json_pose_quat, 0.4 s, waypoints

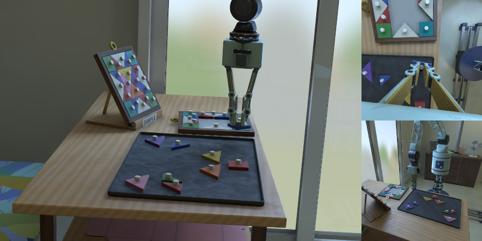R 753 -154 847, 0 1 -100, -99 13 0, 13. Camera 863 1669 1293, 4 -97 -25, -100 -5 4
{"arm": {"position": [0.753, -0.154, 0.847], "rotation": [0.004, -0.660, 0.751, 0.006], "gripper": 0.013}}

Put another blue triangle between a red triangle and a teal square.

{"arm": {"position": [0.753, -0.298, 0.844], "rotation": [0.000, -0.479, 0.878, -0.001], "gripper": 0.010}}
